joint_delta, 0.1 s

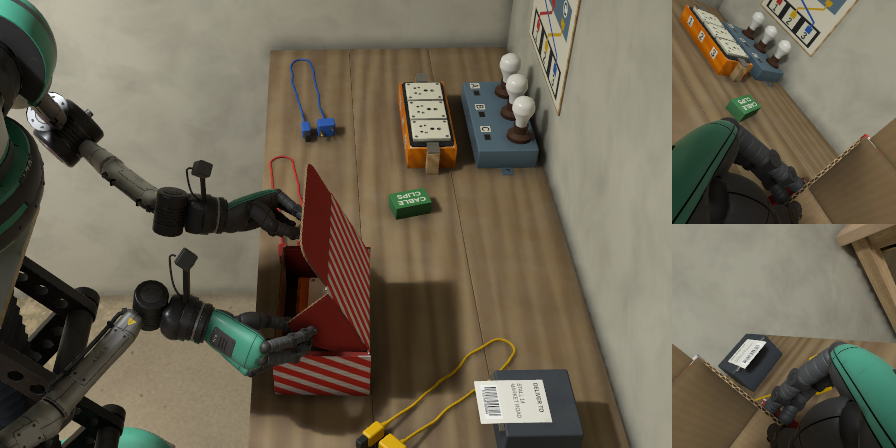R joints 11 34 -50 119 -43 -72 160, 494 -105 134, 85 42 -30, 43 -90 -5, 3, tips 13 38 124, 25 56 127, 7 56 126, -10 43 56, -22 42 51. L joints 8 31 -45 119 -44 -66 155, 502 111 140, 84 -46 -29, -46 -89 6, 3, tips 13 -36 124, 24 -54 127, 6 -53 126, -10 -43 56, -22 -42 51. Torso joints 321. Base. Camera 520 -1039 1155, 2 75 -66, 100 -3 0

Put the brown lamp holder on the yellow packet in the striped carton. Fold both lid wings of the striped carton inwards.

R490506503496497522506497t502510497i497490496m499491496r500499500l501500500 L498509498496503516501497t504487496i497511496m500507497r500501500l501500501 B500500500
